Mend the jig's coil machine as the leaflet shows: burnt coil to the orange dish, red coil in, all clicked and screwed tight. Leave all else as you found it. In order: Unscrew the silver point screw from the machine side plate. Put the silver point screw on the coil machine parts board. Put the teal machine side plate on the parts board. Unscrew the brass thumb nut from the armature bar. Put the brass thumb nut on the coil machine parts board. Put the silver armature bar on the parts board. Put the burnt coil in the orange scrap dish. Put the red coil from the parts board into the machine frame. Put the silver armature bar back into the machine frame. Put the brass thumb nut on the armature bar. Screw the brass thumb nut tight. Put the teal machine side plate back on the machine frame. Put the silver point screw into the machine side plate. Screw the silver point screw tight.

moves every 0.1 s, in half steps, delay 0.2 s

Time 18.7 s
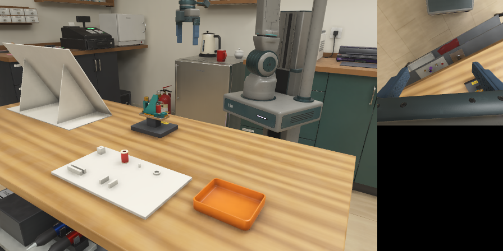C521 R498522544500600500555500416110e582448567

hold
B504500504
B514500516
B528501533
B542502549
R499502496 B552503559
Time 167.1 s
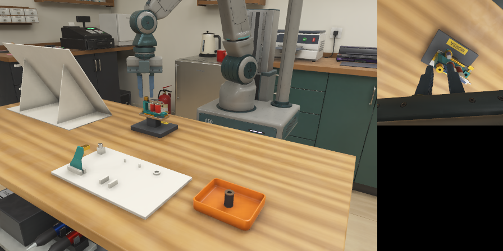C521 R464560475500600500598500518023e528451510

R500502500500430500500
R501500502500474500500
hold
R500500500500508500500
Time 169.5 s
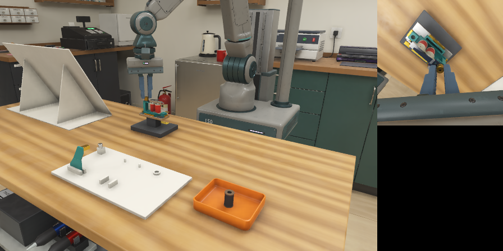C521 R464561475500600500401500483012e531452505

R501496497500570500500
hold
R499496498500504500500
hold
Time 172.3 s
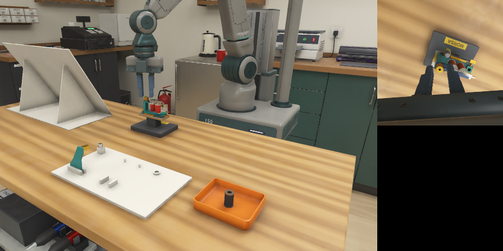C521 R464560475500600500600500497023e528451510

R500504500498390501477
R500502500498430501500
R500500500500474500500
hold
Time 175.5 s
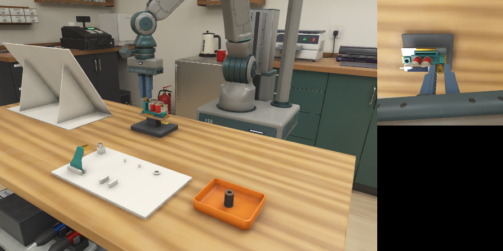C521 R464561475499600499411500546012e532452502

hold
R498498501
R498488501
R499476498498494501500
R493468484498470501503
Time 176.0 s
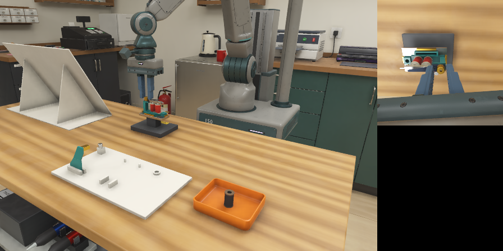C521 R464561475500600500411500546021e532452502

R485468467500444500500
R478476451502418499500
R476484441500402500500
R475492439500396500500
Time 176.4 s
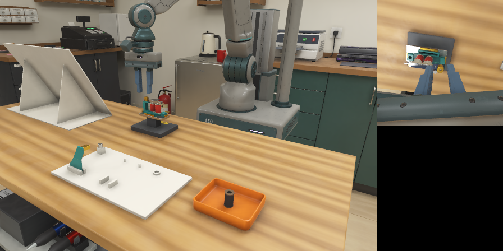C521 R463555471499600500403499526024e532452503

R474496437500394500500
R474498437500392500500
R474500437500392500500
R474502437500392500500
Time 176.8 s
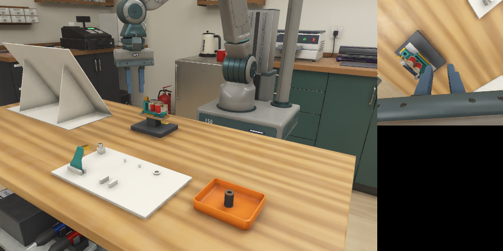C521 R458553458500600500412500453024e527455497

R474504437499394498500
R472504438499394498500
R473506440498394501500
R474506437498392501500
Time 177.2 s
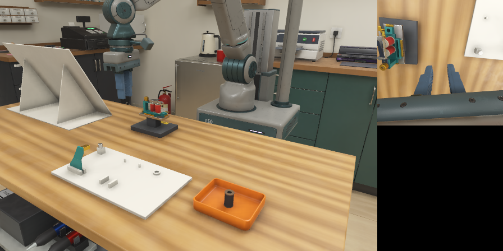C521 R452553445500600500472500404024e519460491

R476508436500392500500
R474510437500394500500
R475510439498394501500
R475510439498392501500
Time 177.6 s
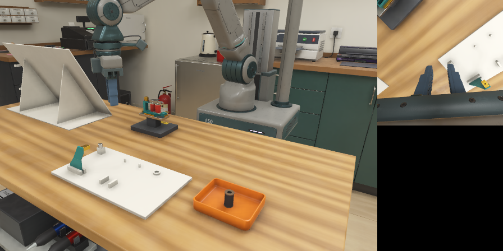C521 R447555431500600500549500413024e510466485

R472510438500392500500
R473512435500394500500
R474514437498394501500
R474516437498394501500
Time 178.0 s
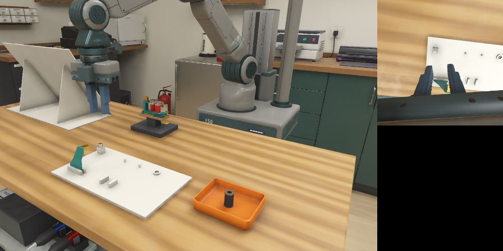C521 R442557418500600500597500474024e500476480

R472518438500394500500
R476522443500402500500
R481522452498416501500
R487518466498442501500
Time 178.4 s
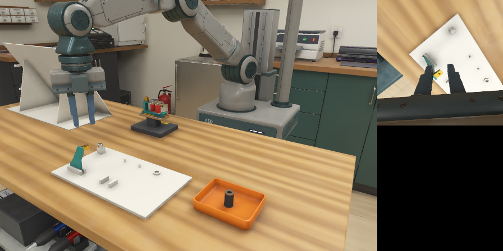C521 R436561403500600500582500558024e490494470

R491516480498468501500
R496510491500486500500
R501504497500494500500
hold
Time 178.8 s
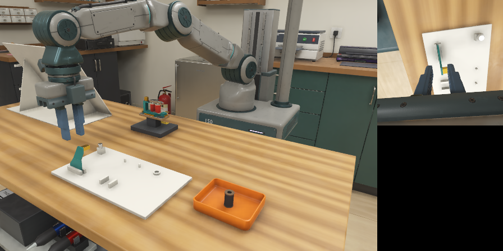C521 R433564397500600500556500583024e488502466

R500500500
hold
hold
R498510501
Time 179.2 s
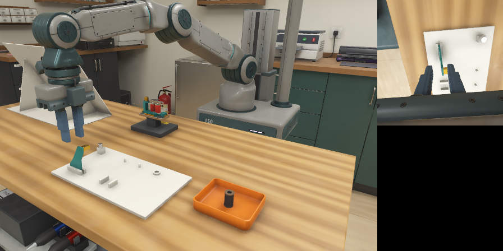C521 R433565396500600500554500584024e487502466

R496524502
R496532502498502501500
R498530501
R500524500
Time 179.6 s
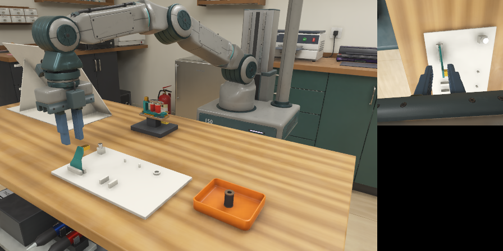C521 R433567396500600500554500584024e487503466

R500522500
R500514500
hold
hold
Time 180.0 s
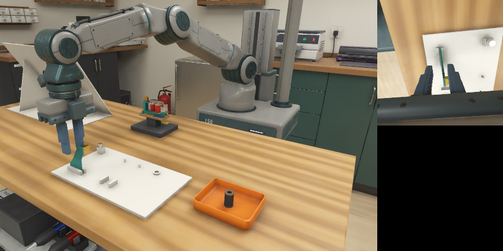C521 R432573396500600499555501584024e486504466

R500500500500500500475
hold
hold
hold
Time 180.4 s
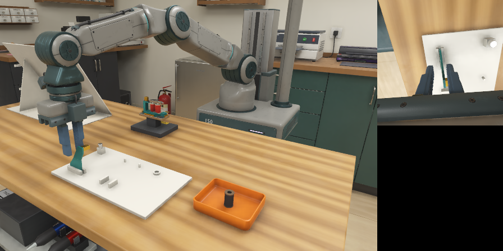C521 R432574396500600499555501584006e486504466

R499498498
R499486498
R501472502
R507456510
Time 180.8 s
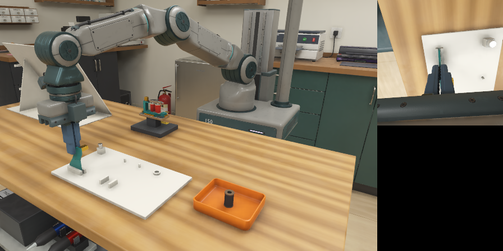C521 R432573396500600499555500584002e486504466

R513448525
R526442548
R538446571
R547450584e532400580
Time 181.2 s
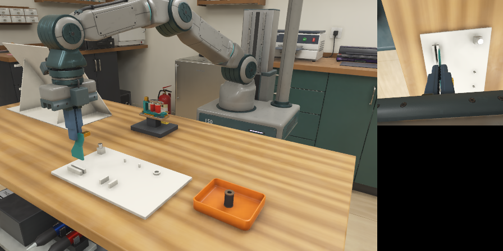C521 R434564400500600499555501584002e488498469

R548456588502500499500
R548462588
R549466590
R549468590
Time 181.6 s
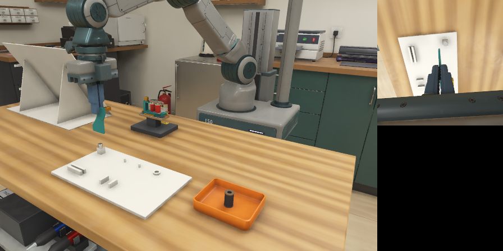C521 R444554418499600499555501584002e495477485

R550470592
R550474592
R550476592
R550478592
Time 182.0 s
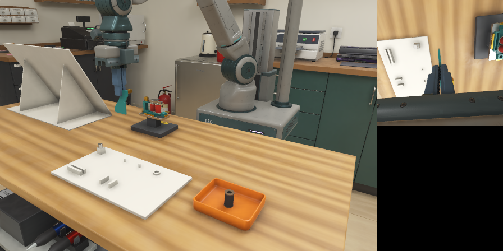C521 R454548437499600499554501584002e507462500

R549482590
R547488586502498499500
R541494576
R530502552
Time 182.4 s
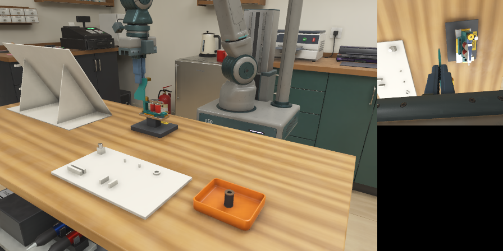C521 R465544459499600499554501584002e527451514

R515508528
R506508513
hold
R501500502
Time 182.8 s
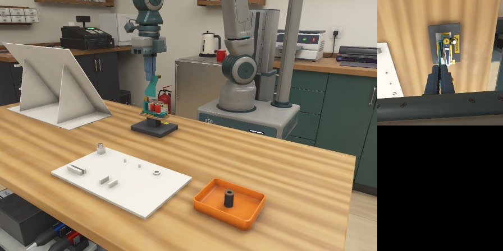C521 R470545467499600500554501584002e533450517

hold
hold
R498512501
R497526499
R497538499
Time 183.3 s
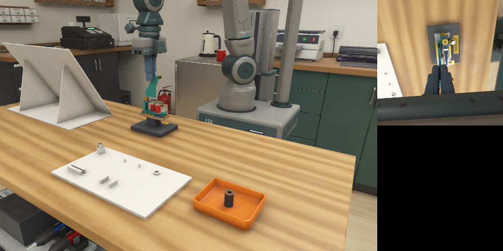C521 R470546467499600500554501584002e533450517

R498542501
R498542501498500501500
R500538500
R500526500
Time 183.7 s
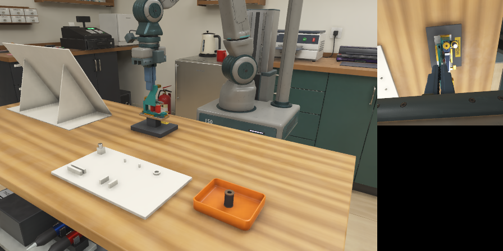C521 R469553467500600500554500584002e529451516

R500518500
R499514498
R500512500
R500508500
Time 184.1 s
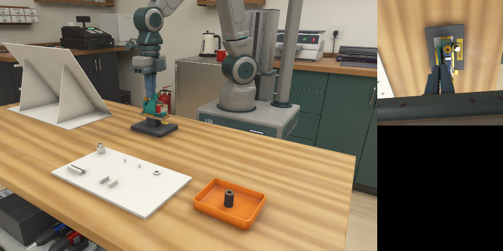C521 R469559467499600499554501584002e526451515

hold
hold
R500510500
R500514500
R500518500
